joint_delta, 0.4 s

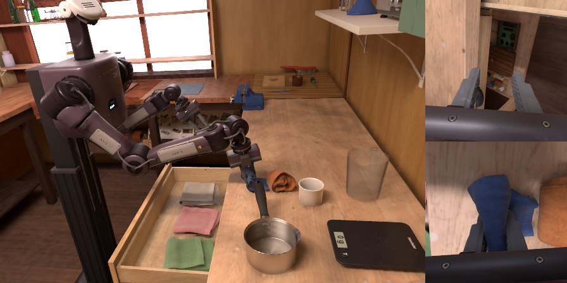R joints 37 -6 -1 72 -23 -98 -75, 646 -133 915, 19 4 -98, 96 19 20, 19. L joints -21 -5 3 143 -4 -87 -92, 421 231 970, 58 0 -82, -82 1 -58, 40. Torso joints 753. Base. Camera 678 -1106 1514, -14 90 -42, 99 12 -7

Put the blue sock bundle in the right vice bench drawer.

R455492505643488472513490 B500500500
